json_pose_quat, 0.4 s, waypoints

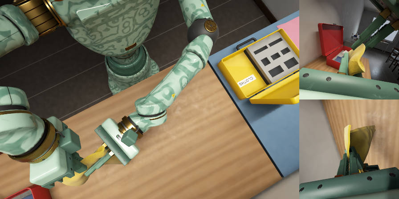R 523 -298 473, 46 -5 -88, -88 5 -47, 4. L 537 -300 436, 20 -98 -2, -98 -21 1, 6. Base. Camera 545 -128 874, -17 10 -98, 51 86 -1
{"right": {"position": [0.523, -0.298, 0.473], "rotation": [0.157, -0.665, 0.707, -0.181], "gripper": 0.004}, "left": {"position": [0.537, -0.300, 0.436], "rotation": [0.443, 0.556, -0.448, 0.541], "gripper": 0.006}, "base": [0.000, 0.000, 0.000]}

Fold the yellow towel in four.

{"right": {"position": [0.522, -0.297, 0.473], "gripper": 0.000}, "left": {"position": [0.538, -0.300, 0.436], "rotation": [0.438, 0.560, -0.446, 0.543], "gripper": 0.005}}
